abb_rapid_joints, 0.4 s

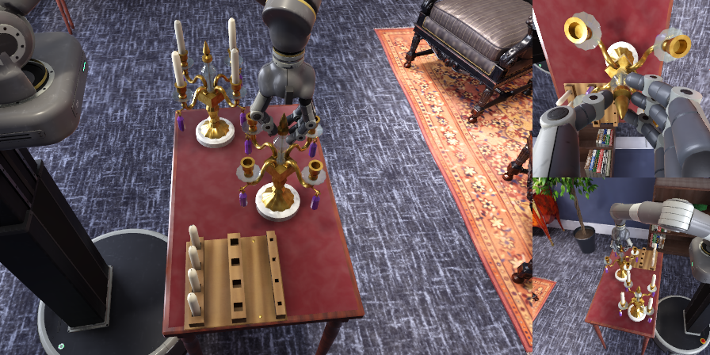R joints -41 56 -69 107 -99 -74 157, 582 -71 297, 0 0 -100, 99 -13 0, 24, tips 0 -23 175, 30 14 175, 0 24 179, -30 14 175. Torso joints 970. Base. Camera 421 -699 917, 12 62 -78, 98 -17 2
MoveAbsJ [-41.4,56.4,-68.6,106.7,-99.2,-74.3,156.8], vmax, fine, tool0;
g_MoveTo 24.4;
Set_thumb [0.0,-23.3,175.2];
Set_index [30.3,14.5,175.4];
Set_middle [0.0,24.4,178.7];
Set_ring [-30.3,14.3,175.0];
Set_torso [969.6];
Set_base [0.0,0.0,0.0];

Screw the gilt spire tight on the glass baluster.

MoveAbsJ [-41.5,56.4,-68.6,106.8,-99.2,-74.3,156.8], vmax, fine, tool0;
g_MoveTo 37.3;
Set_thumb [0.0,-31.4,175.8];
Set_index [30.3,27.6,177.7];
Set_middle [0.0,28.5,178.7];
Set_ring [-30.3,27.5,177.5];
Set_base [0.2,0.0,0.0];
